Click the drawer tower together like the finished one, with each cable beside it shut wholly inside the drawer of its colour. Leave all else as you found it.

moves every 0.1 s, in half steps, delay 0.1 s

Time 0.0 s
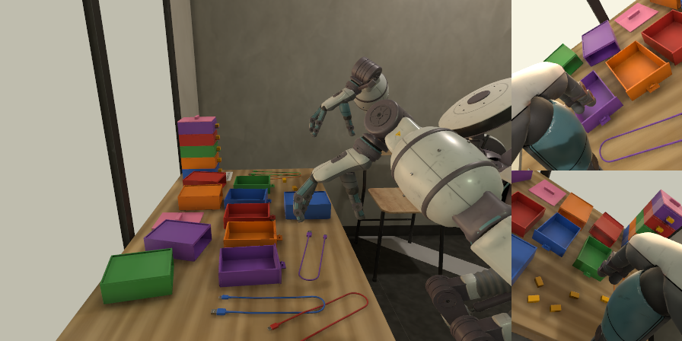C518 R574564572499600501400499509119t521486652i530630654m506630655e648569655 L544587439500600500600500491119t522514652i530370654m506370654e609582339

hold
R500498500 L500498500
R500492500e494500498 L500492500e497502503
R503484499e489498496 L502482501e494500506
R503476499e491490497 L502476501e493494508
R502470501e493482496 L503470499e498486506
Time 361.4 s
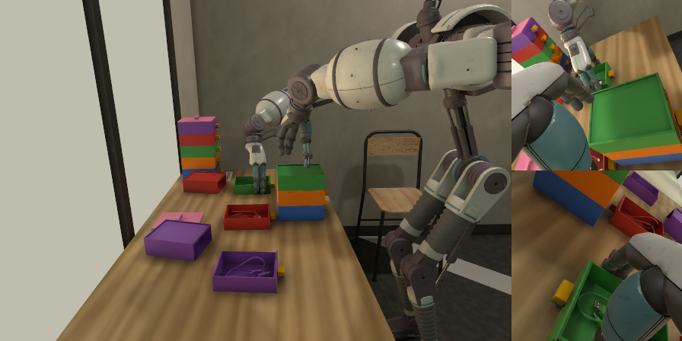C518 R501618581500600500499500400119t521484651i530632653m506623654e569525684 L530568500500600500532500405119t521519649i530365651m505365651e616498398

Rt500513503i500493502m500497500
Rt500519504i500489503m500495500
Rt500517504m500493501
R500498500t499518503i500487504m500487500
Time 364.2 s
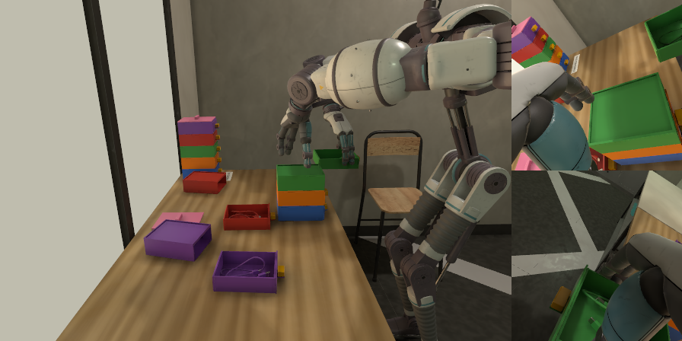C518 R584585559509600500503500400111t521491653i530624655m505619655e577509698 L529568500500600500532500405119t521519649i530365651m505365651e616498398

R517500392499498497500t500518503i499493501m502491500e422526392
R505500390499498497500e430524388
R494500392e439522391
R492500398498500499500e450518397
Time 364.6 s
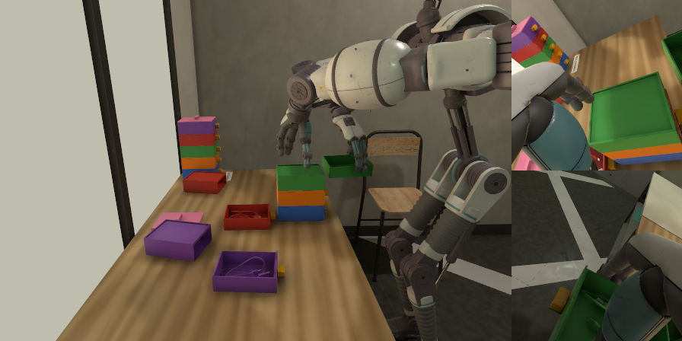C518 R587585536511599501505500400111t521490653i530624655m506619655e561515676 L529568499500600500532500405119t521519649i530365651m505365651e616498398

R492500417498500499500
R493498439498500499500
R496500467
hold
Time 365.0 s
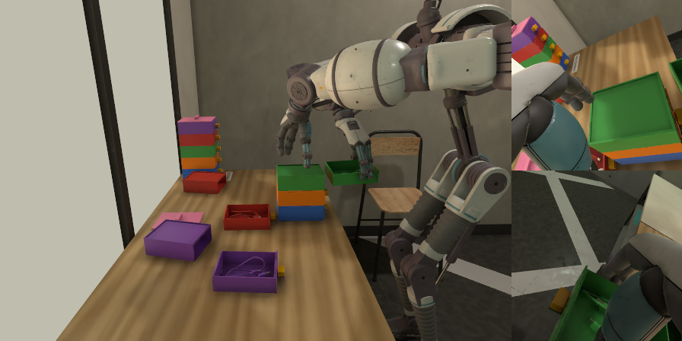C518 R586585520512599501505500400111t521490653i530624655m507619655e552518657 L529568499500600500532500405119t521519649i530365651m505365651e616498398

hold
hold
hold
hold
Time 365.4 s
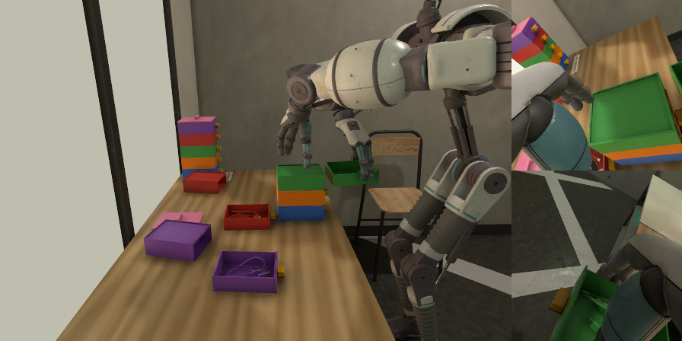C518 R586585520512599500505499400111t521490653i530624655m507619655e552519656 L529568500500600500532500405119t521519649i530365651m505365651e616498398

Ri499495501m500492500
R497500501
hold
hold
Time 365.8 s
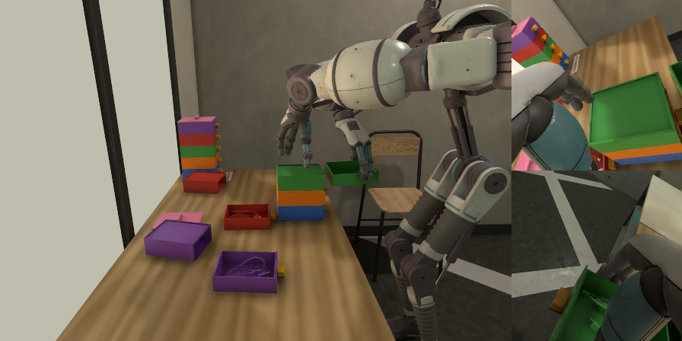C518 R586585520512599500505499400111t521490653i529624655m506619655e552519657 L529568499500600500532500405119t521519649i530365651m505365651e616498398

hold
R497498497496500494500 L518518504
R491498495492500487500 L534536507
R489498496490500484500 L538542506
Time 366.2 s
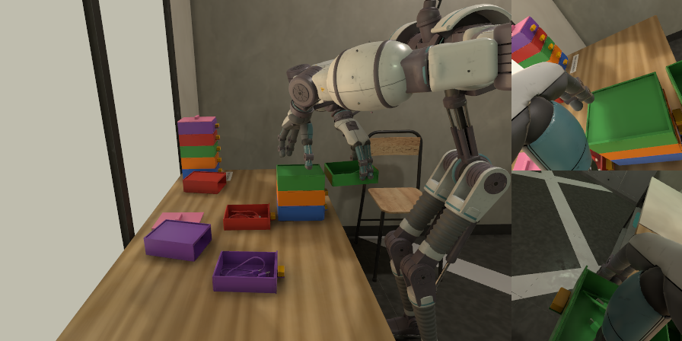C518 R585585520515599498505497400111t521490653i529624655m506619655e553519657 L532571500500600500532500405119t521519649i530365651m505365651e616498397

R489496496491500489500 L528536505
R492498497494500494500 L518534504
R496500499 L508530503
L502528501e496498501
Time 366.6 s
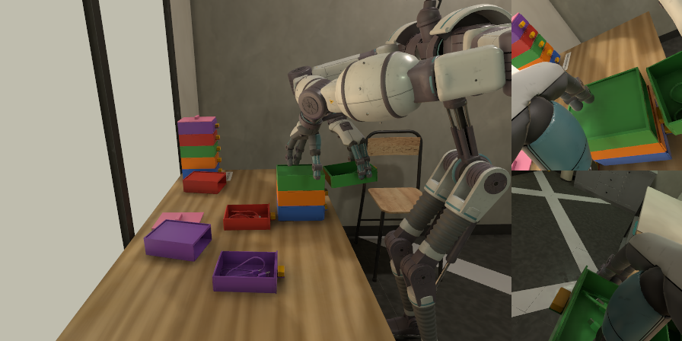C518 R584584519522597493504492400111t521490653i529624655m506619655e554521660 L537578501500600500532500405119t521519649i530365651m505365651e619500396

L500528500
L500516500
hold
Lm500499501
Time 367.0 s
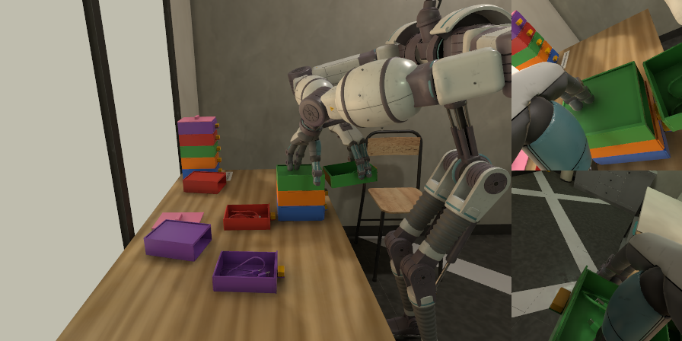C518 R584584519522597493504492400111t521490653i529624655m506619655e554522660 L537582501499600501532501405119t521519649i530365651m505365651e618500397

hold
R498500499
R490504499501500498500 L500506500m501499501
R482506498
R480506498e497494497 L500506500497500497500
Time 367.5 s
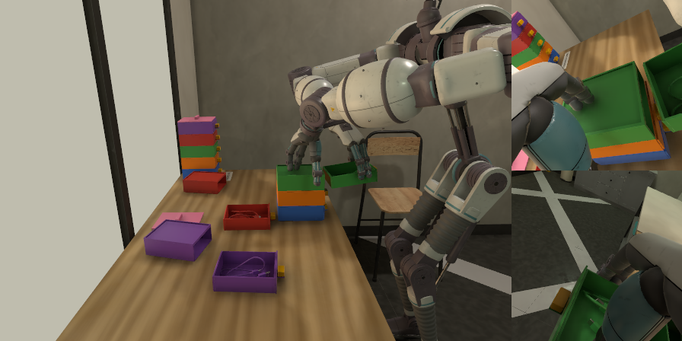C518 R583585519522597493504492400111t521490653i529624655m506619655e554522660 L537582501499600501532502405119t521519649i530365651m505365652e619500396

R482502498
R489498503
R496496507
R497494508
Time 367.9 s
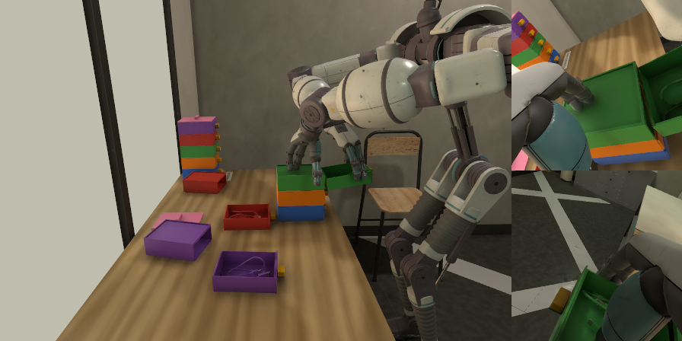C518 R580585518523597493504492400111t521490653i529624655m506619655e554521660 L537582501499600502532502405119t521519649i530365651m506365652e619500396

hold
R494500500501502503500
R490504499501504504500
R486506497500504506500
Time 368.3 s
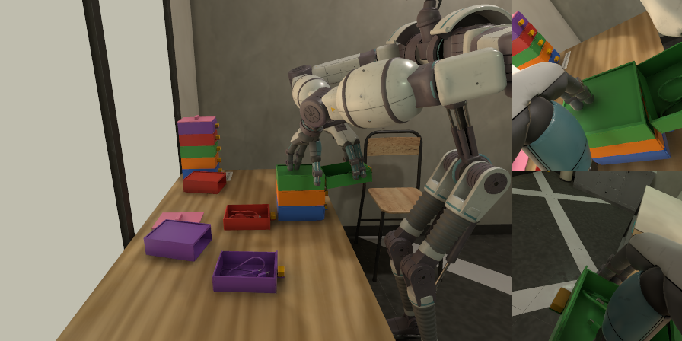C518 R579585519522597493504492400111t521490653i529624655m506619655e554520661 L537582501499600502532502405119t521519649i530365651m506364652e619500396

R486506497499504508500
R485508495499504508500 Lm500501500
R483510494499506508500
R481512494501506511500
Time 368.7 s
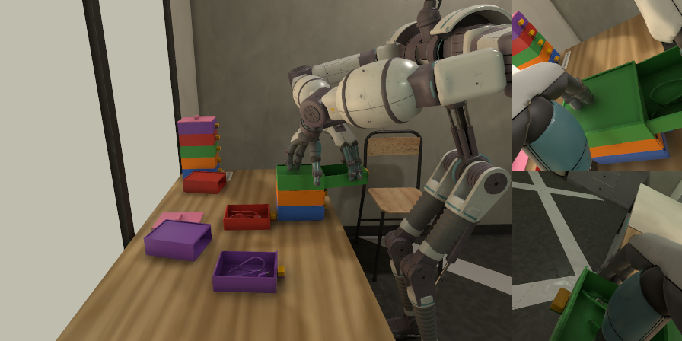C518 R576586518517598492502492400111t521490653i530624655m506619655e554521661 L537582501499600502532502405119t521519649i530365651m506363652e619500396

R483510494501506511500 Lm500502501
R489506494
hold
hold
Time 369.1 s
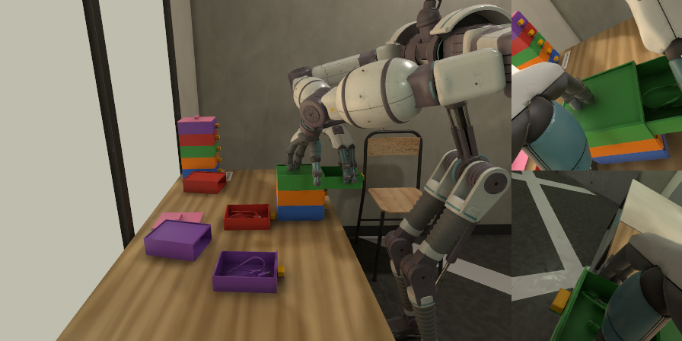C518 R573588517511599492498492400111t521490653i529624655m506619655e554522660 L537582501499600502532502405119t521519649i530365651m506363651e619500397

Lm500503501
R494502500
R475502500
R453502501t501514503i500497501m500494500e496480499
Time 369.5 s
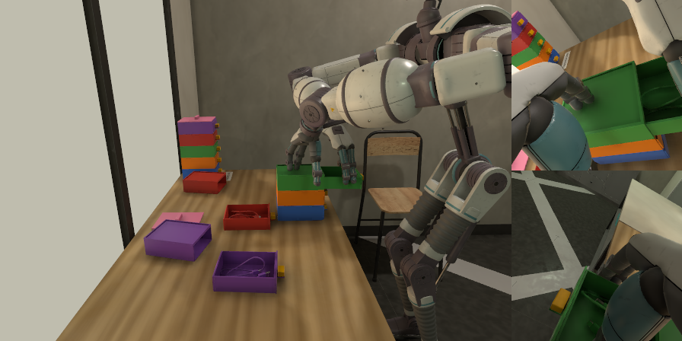C518 R572588517510599492498492400111t521490653i529624655m506619655e554522660 L537582501499600502532502405119t521519649i530365651m505363651e619500397

R442502502t500505501i500499500m500498500 Lm501503501
R445502501t500499500i500501500m500501500
R466502501 Lm501504501
Ri500502499m500501500
